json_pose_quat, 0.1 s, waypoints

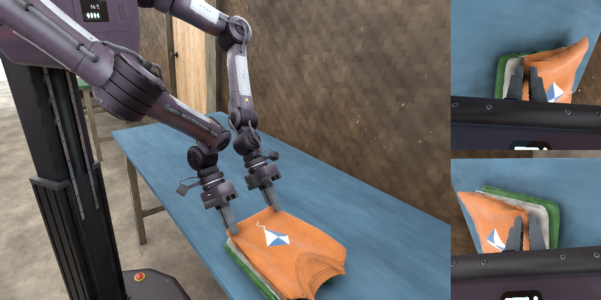R 426 19 67, 55 -33 -76, -66 39 -65, 8. L 509 154 67, 56 -34 -76, 65 -39 65, 8. Base. Camera 613 -517 568, -33 84 -43, 93 37 1
{"right": {"position": [0.426, 0.019, 0.067], "rotation": [0.168, -0.463, 0.817, -0.300], "gripper": 0.008}, "left": {"position": [0.509, 0.154, 0.067], "rotation": [0.302, 0.817, 0.460, 0.170], "gripper": 0.008}, "base": [0.000, 0.000, 0.000]}

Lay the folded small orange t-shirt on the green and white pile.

{"right": {"position": [0.425, 0.019, 0.065], "rotation": [0.165, -0.464, 0.818, -0.297]}, "left": {"position": [0.508, 0.155, 0.066], "rotation": [0.303, 0.817, 0.459, 0.172]}}
